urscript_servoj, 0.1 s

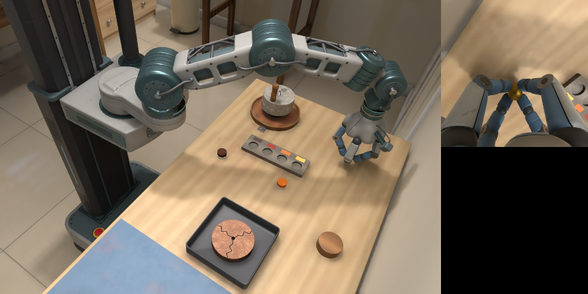R joints 9 -38 60 50 0 70 -149, 687 225 60, 0 0 -100, -100 5 0, 18, tips 0 -19 157, 21 0 157, 0 19 157, -17 0 157. Torso joints 572. Base. Camera 671 -549 791, -32 60 -74, 86 51 5
servoj([0.1578, -0.6569, 1.0453, 0.8702, 0.0083, 1.2264, -2.5961])
rq_move(226)
set_thumb([0.000, -0.019, 0.157])
set_index([0.021, 0.000, 0.157])
set_middle([0.000, 0.019, 0.157])
set_ring([-0.017, 0.000, 0.157])
set_torso([0.572])
set_base([0.000, 0.000, 0.0000])

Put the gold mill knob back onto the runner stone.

servoj([0.1603, -0.6773, 0.9422, 0.8877, 0.0114, 1.3118, -2.6481])
rq_move(249)
set_thumb([0.000, 0.011, 0.138])
set_index([-0.023, 0.000, 0.124])
set_middle([0.000, -0.023, 0.124])
set_ring([0.023, 0.000, 0.124])
set_base([0.000, 0.000, -0.0001])
